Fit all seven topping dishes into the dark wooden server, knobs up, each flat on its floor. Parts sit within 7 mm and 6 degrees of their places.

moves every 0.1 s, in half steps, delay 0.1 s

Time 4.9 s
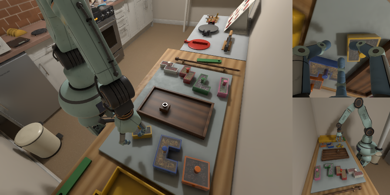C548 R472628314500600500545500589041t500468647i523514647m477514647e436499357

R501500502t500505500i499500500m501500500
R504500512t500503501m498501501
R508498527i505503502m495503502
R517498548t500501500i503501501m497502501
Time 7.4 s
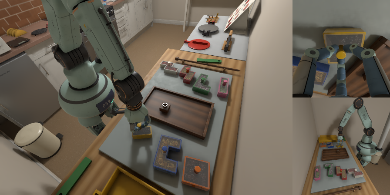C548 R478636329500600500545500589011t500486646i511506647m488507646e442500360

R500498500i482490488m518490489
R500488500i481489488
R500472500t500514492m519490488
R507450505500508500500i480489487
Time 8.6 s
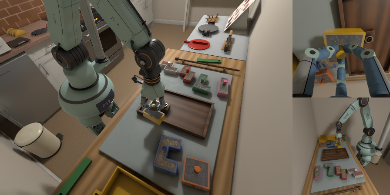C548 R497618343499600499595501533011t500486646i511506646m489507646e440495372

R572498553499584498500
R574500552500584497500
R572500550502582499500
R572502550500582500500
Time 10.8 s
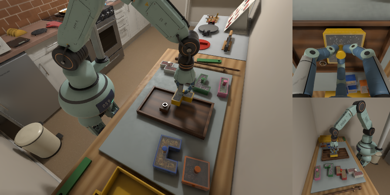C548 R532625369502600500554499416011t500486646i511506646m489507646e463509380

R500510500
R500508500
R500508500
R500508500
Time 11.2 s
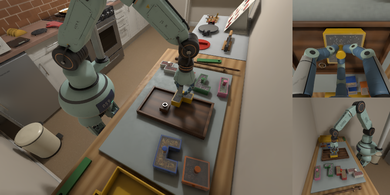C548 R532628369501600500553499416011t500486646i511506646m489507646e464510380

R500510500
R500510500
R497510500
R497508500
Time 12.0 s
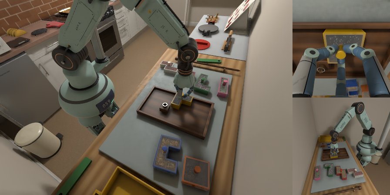C548 R531632369501600500553499415011t500486646i511506646m489507646e466512380

hold
hold
R500502500t500514492i482489488m518491489
R500504500t500505498i494496497m506497497
Rt500499500i501500500m499500500
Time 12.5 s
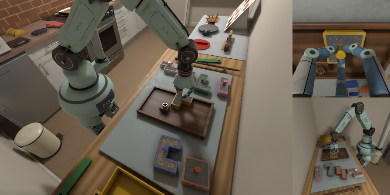C548 R532633369502600500553499415011t500485646i511506647m488507646e467513380

Rt500497500i503502500m497501500
Rt500495500i504502500m496502500
R500502500t500488500i511507500m489506500
R500490500t500491500i510506500m491506500
R500474500t500495500i506504500m494504500
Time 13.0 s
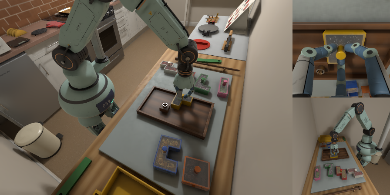C548 R532633369501600500553499415023t500479646i516509647m483509647e467513380

R500458503
R499452508
R497462525500502500500
R496480546500506500500
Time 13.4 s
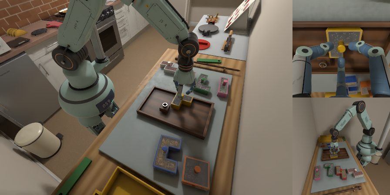C548 R531625370502600500554499416036t500474646i522513647m477513647e463509381

R494494573498508501500
R492498593500510503500
R490500604501510502500
R489500613500512500500
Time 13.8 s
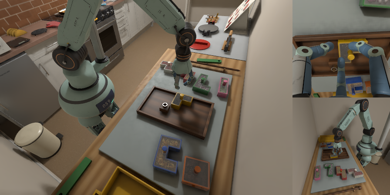C548 R530623385501600500548499413036t500474646i522513647m477513647e461506388

R489500615500512500500
R488500614503512500500
R489500615503512500500
R489500613500512500500
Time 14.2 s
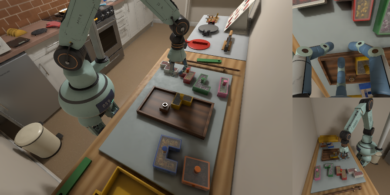C548 R527623410501600500540499408036t500474646i522513647m477513647e461505399

R489502615500512500500
R490504610501512502500
R491512599501510502500
R493522582503508500500
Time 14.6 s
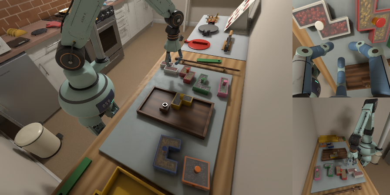C548 R525623435500600499532499405036t500474646i522513647m477513647e461507410

R494522553503506500500
R497518532502504499500
R498508514
R500502503
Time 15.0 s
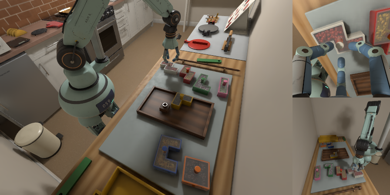C548 R523628448500600500527500404036t500474646i522513647m477513647e463511417

hold
hold
R498516501t500504500i495497500m504497500
R497530500
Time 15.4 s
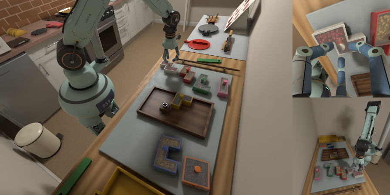C548 R523628449500600500527500404036t500474646i522513647m477513647e463511418

R497532500t500504500m504497500
R500526500t500504500i495497500m505498500
R500518500t500504500i495497500m505498500
R500510500t500504500i495497500m505498500
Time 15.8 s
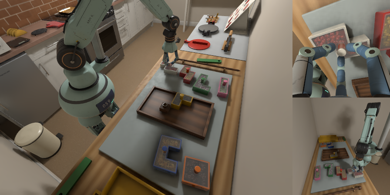C548 R523634449500600500527500404025t500479646i517510647m482510647e465514419

R500504500t500504501i495497500m505497500
Rt500504501i497498500m504497500
Rt500505500i500500499m505497500
Rt500506499m500500499
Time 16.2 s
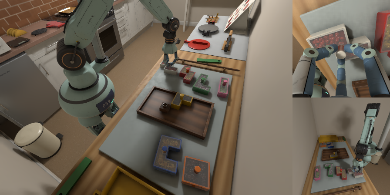C548 R523635449500600500527500404015t500484647i513507647m487508647e466515419

Rt500508496i489494494m510495494
Rt500512493i481489489m516490489
Rt500513493i480488489m518489489
Rt500513493m518489489
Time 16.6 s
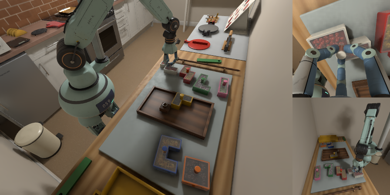C548 R523636449500600500527500404012t500486646i512507646m488507646e466515419

hold
Ri481489488m519490488
R500492500t500514492i480489488m520489488
R500482500t500515492i480489487
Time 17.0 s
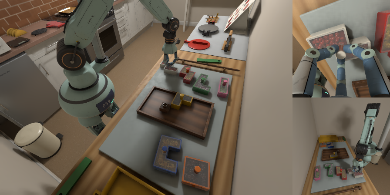C548 R523635449500600500527500404011t500486646i511507646m488507646e466515419

R498466494500496500500i479489487m520489487
R494452482500490500500t500516491i478488486m522488486
R486452460500480500500t500518490i476487484m524487484
R477468434500466503500i476486483m524487483
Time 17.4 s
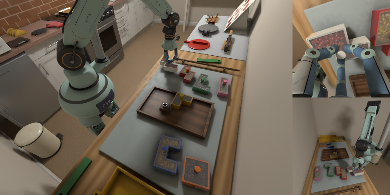C548 R522628446501600500533500405011t500486646i511507646m488507646e462511417

R467484409500450503500
R458494388500438500500
R453498375500430500500
R453498372498430501500
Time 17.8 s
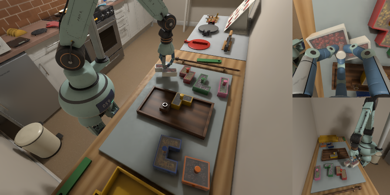C548 R514625424500600500567500426011t500486646i511506646m489507646e456502406

R454498373498430501500
R453500372498428501500
R453500372498428501500
R455498375500430500500
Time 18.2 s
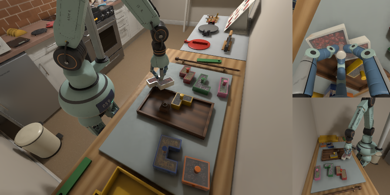C548 R504625396500600500596500470011t500486646i511506646m489507646e448497394

R459498382500434500500
R464498399498444501500
R474498424498456501500
R483498450498470501500
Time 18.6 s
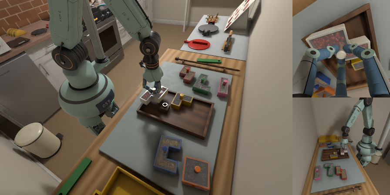C548 R495625372500600501599499516011t500486646i511506646m489507646e443494383

R492500473498486501500
hold
R500498500497498500500
R500498500
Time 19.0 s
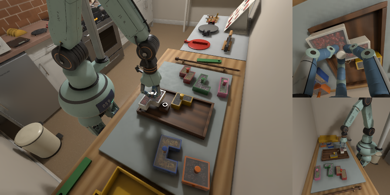C548 R494625367500600500597500526011t500486646i511506646m489507646e442494381

hold
R500500500
R501502502i475487483
R501506502500498497500
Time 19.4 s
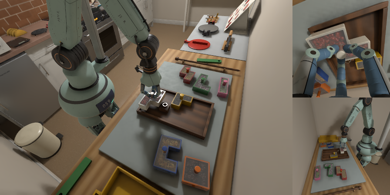C548 R494625367500600500597500526011t500486646i511506646m489507646e442494381

R500508500
R500508500
R500508500
R500508500
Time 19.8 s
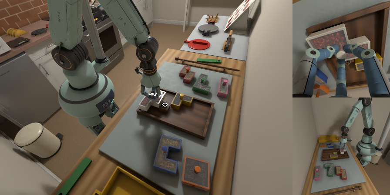C548 R494627367502600500596499527011t500486646i511507646m488507646e443495381

R500508500
R500508500
R500508500
R500508500
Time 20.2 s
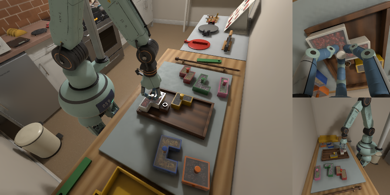C548 R494629367502600500596499527011t500486646i511507646m488507646e444496380

R500508500
R500508500
R500508500
R500508500
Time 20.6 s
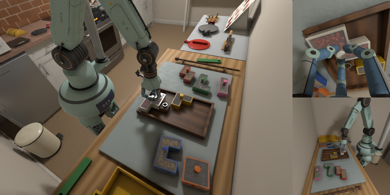C548 R494631367502600500596499527011t500486646i511507646m488507646e446497380

R500508500
R500506500
hold
hold
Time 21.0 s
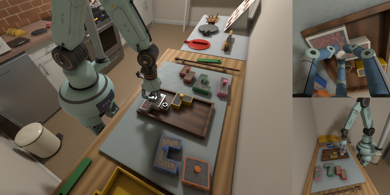C548 R494633367501600500596499527011t500486646i511507646m488507646e448498379

hold
R500502500t500510495i487493493m513494493
Rt500499500i499500500m501500500
R498502501t500498500i502501500m498501500
Rt500496500i503502500m497502500
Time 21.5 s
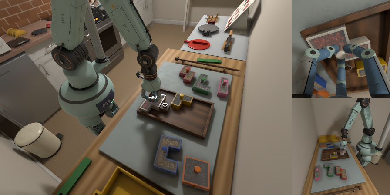C548 R494633367502600500596498527012t500485647i512507647m488507647e448498379

Rt500490500i510505500m491505500
R500500500t500489500i511506500m489506500
R500488500t500493500i508504500m493504500
R500476500t500498500i503502500
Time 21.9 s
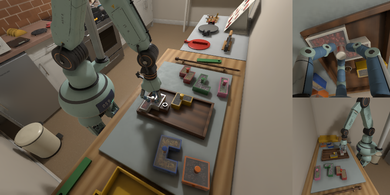C548 R494634367502600500596499527030t500476647i520511647m480511647e448498379

R503460500
R507452502
R523462510
R543480519
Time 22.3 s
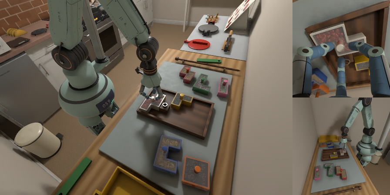C548 R495626367502600500596498527036t500474647i523513647m477513647e442494381

R567494531
R586498539501498502500
R599500545
R603502547
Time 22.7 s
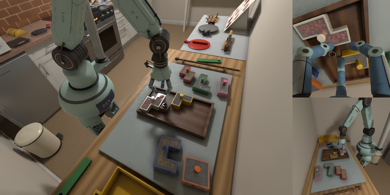C548 R508623374501600500596499527036t500474647i523513647m477513647e448497383

R604502548
R605500550499498498500
R607500549
R607502549
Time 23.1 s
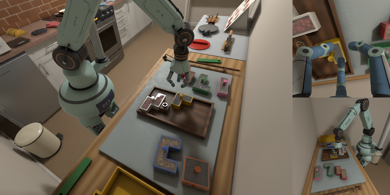C548 R531623384500600500596500528036t500474647i523513647m477513647e462507388

R607502549
R604504548500498500500
R589514542
R574522533
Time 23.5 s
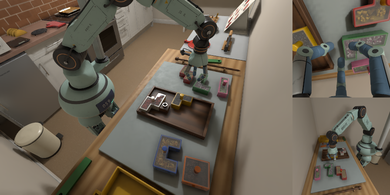C548 R554623395499600499596501529036t500474647i523513647m477513647e476522393

R551522523
R531518514
R514508505
hold
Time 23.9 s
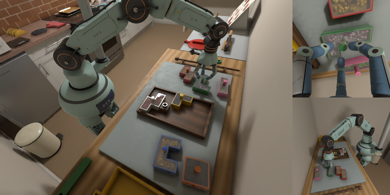C548 R566628401499600499596501530036t500474647i523513647m477513647e484536396

hold
R500500500
R500502500t500505500i495497500m505498500
R500514500
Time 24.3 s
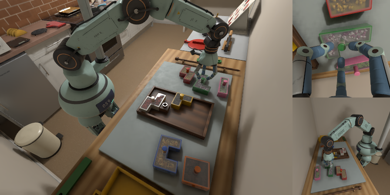C548 R566628401500600499596500530036t500474647i523513647m477513647e484536396

R499526498t500505500i495497500m505497500
R499530498t500505500i495497500m505497500
R500528500t500505500i495497500m504497500
R500520500t500505500i495497500m505497500
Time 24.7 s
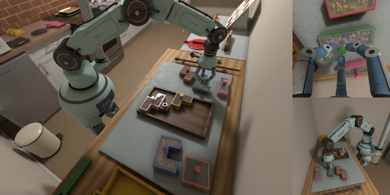C548 R566632401500600500596500530024t500480647i517510647m483510647e485538396

R500510500t500505500i495497500m505497500
Rt500505500i499499500m505497500
Rt500505500m501500499
Rt500504498i492496496m507496496
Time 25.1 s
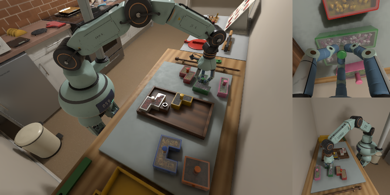C548 R566635401500600499596500530014t500486647i514508648m487508648e486539396

Rt500511494i482490490m516491490
R500502500t500517489i475486483m524486484
Rt500518489i474485482m525485483
Ri475486483m524486483
Rt500517490
R500498500
R500488500
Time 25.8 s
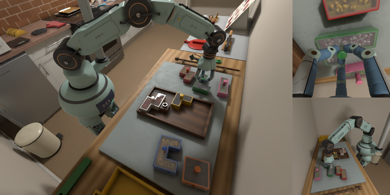C548 R566635401500600500596500530011t500488646i512507647m488507646e486539396

R499472498500498500500
R491446492500492500500
R480424480500482500500
R458416462500466500500
